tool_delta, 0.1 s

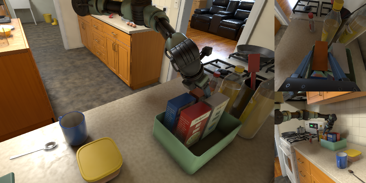R 257 339 482, 52 76 38, 58 0 -81, 53. Camera 504, 2 58 81, 100 -4 0

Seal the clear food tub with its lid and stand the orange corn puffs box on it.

R500500500500500500497
